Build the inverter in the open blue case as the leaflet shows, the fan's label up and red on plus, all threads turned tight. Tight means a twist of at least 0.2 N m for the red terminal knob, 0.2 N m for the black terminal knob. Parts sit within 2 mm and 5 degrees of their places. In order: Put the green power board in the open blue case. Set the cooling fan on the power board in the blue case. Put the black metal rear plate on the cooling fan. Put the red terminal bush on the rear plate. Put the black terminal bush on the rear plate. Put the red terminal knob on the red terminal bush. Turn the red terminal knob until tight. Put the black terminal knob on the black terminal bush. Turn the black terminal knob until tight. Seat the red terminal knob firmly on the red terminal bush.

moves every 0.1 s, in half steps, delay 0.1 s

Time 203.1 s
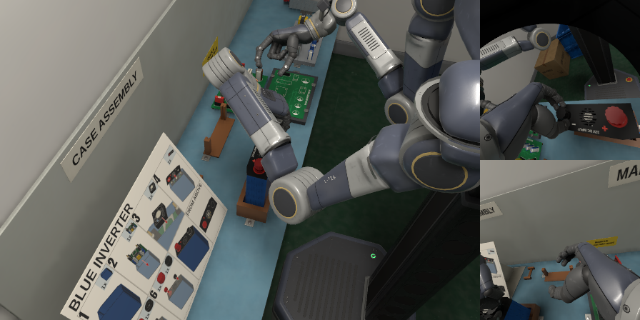C551 R523671468459564435415500553050t515514624i524579625m506580625r490540566l479539560e608672431 L521684421500600500402500479027t516475624i524433625m506432625r490458557l478459552e530659358

Lt500502500m500497500l500501503
L500500497r500501506l501501506
L500500497500488500500e497502489
L500500497500468500500r500501505l501501504e503508473
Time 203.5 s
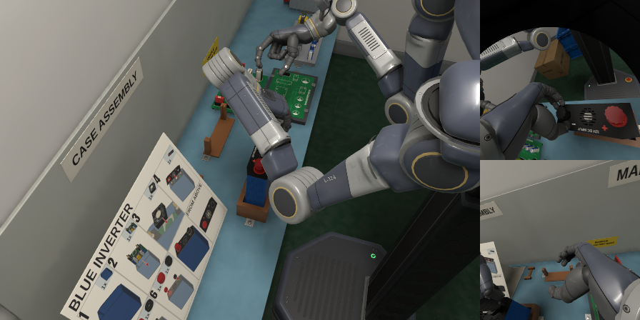C551 R523671468459564435415500553050t515514624i524579625m506580625r490540566l479539560e608672431 L521684421500600500403500477033t515477624i524430625m506429625r490460562l478460557e530659358

L503498497500442500500r500500502
L503500497500418500500r500500502
L503500497500402500500
L503498497500398500500
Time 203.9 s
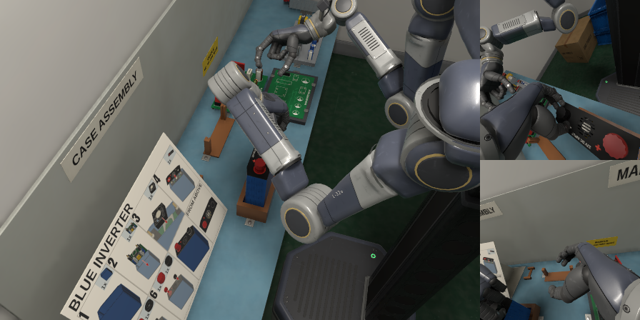C551 R523671468459564435415500553050t515514624i524579625m506580625r490540566l479539560e608672431 L521685421500600500432500427033t515477624i524429625m506429625r490460566l479461559e540666349

L501498499500398500500
L501500499500398500500
L501500499501408501500
L501498499500430503500
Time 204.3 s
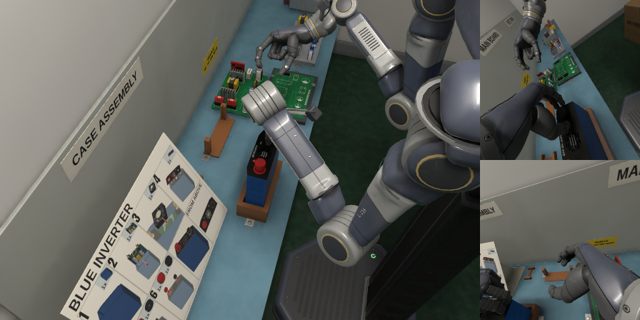C551 R523671468459564435415500553050t515514624i524579625m506580625r490540566l479539560e608672431 L521685421500600500500500400033t515477624i524429625m506429625r490460566l479461559e557672341

L503498500500456500500
L503500500500482500500
L501500499500496500500
hold
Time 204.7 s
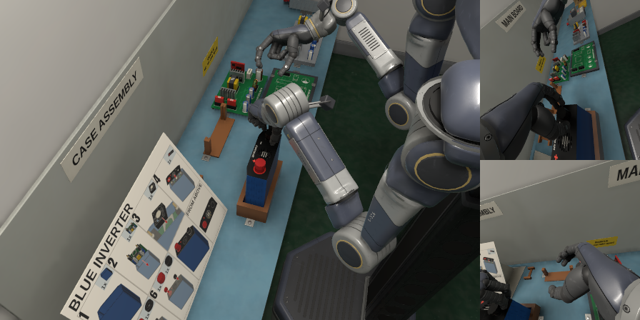C551 R523671468459564435415500553050t515514624i524579625m506580625r490540566l479539560e608672431 L521684421500600500520500402033t515477624i524429625m506429625r490460566l479461559e560672340

Lt500496500i500504500m500504500
hold
Lt500496500i500504500m500504500
Lt499496500i500504500m500504500
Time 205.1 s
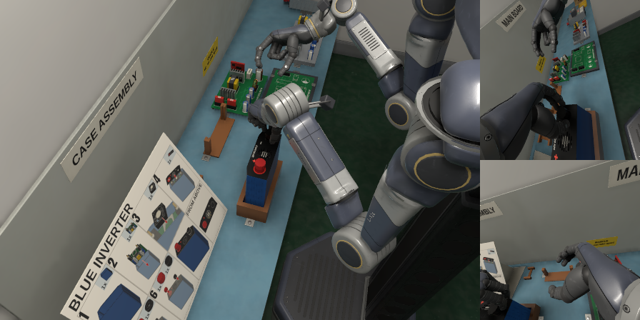C551 R523671468459564435415500553050t515514624i524579625m506580625r490540566l479539560e608672431 L521684421500600500520500402025t516473624i524433625m506433625r490460566l479461559e560672340

Li500504500m500504500
Lt500501500i500504500m500504500
Li500499500m500504500
Lt500495499i499502499m500502499
Lt501482496i499508498m500506497r500500498l500499498
Lt502476493i498511497m500509496r500500497l501500497
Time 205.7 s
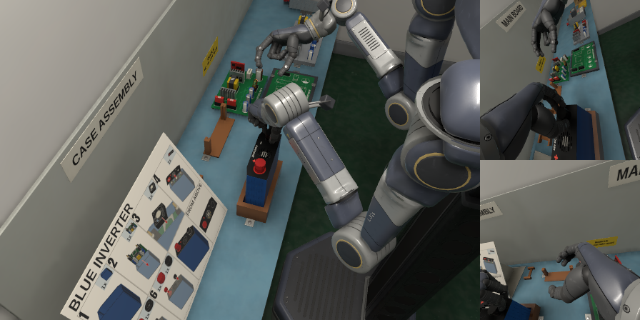C551 R523671468459564435415500553050t515514624i524579625m506580625r490540566l479539560e608672431 L521684421500600500520500402021t515472624i524436625m506437625r490460566l479461559e560672340

L501498499500510500500t502479493m500509496l501500497
L501500499500530500500t503479493i498512496m500510496r500500497l501500497
L501500499500554500500r500500497
L501500499500576500500r500500497l500500498
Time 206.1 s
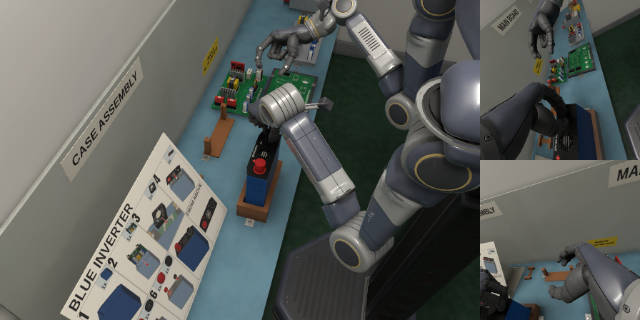C551 R523671468459564435415500553050t515514624i524579625m506580625r490540566l479539560e608672431 L521685421500600500504500400017t515470624i523436625m506438624r490460562l479461556e556671342

L501500499500590500500r500500497l500500498
L501500499500596500500
L501498499500596500500t502478492i498513496r500499497l500499498
L501498499500594500500l500499498
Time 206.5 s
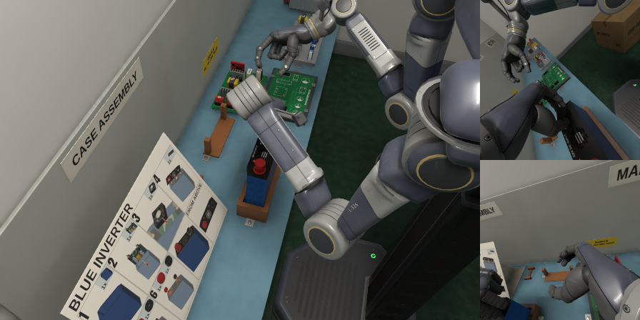C551 R523671468459564435415500553050t515514624i524579625m506580625r490540566l479539560e608672431 L521685421500600500441500419017t516470624i524436625m506439624r490460559l479460553e540666348

L501498499500584500500t502475490i498515495m499511495
L501498499500564500500t501480493i498513496m499509497r500499499l500499499
L500498497500540500500e464476513
L500498497500518500500m500508497r499499499l500499499
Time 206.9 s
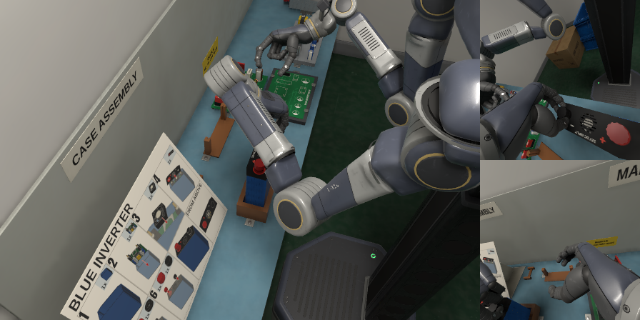C551 R523671468459564435415500553050t515514624i524579625m506580625r490540566l479539560e608672431 L521684421500600499407500463017t517470624i524436625m506439625r490459557l478459552e529659354

Lt500480493r499499499
Lt500477492i498515495m500509496
Lt500474490i498517494m500511495r500498499
L501500499501512501500t500471488i498518493m500512494e486490501
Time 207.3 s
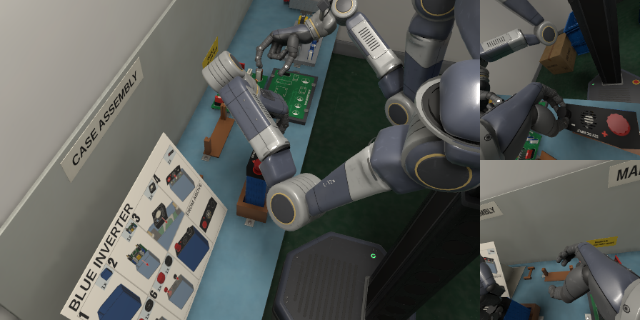C551 R523671468459564435415500553050t515514624i524579625m506580625r490540566l479539560e608672431 L521684421500600499406500467017t517469624i523436626m506439625r490458556l478458551e529659355

L501498499501534501500e464472508
L500498497500538500500
L499498499500520500500i497517494e478482507
L500498497500506500500
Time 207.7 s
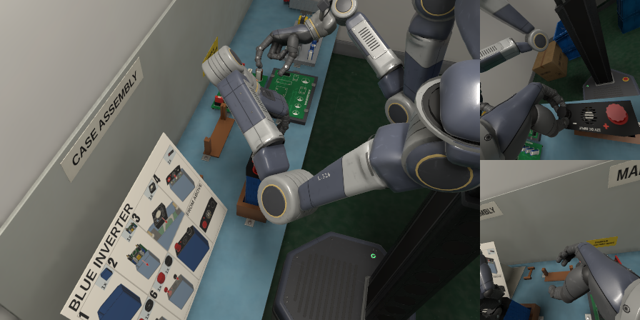C551 R523671468459564435415500553050t515514624i524579625m506580625r490540566l479539560e608672431 L521684421500600500401500486016t516469624i524436625m506439624r490457556l478458551e523654356

hold
hold
hold
L501500499500524500500e479478508
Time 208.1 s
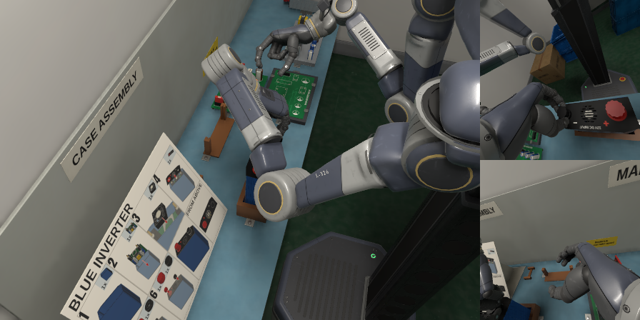C551 R523671468459564435415500553050t515514624i524579625m506580625r490540566l479539560e608672431 L521684421500600500401500487016t516469624i524436625m506439624r490457556l478458551e523654356

L501500499500544500500e461460516
L500498497500532500500
L500498497
hold
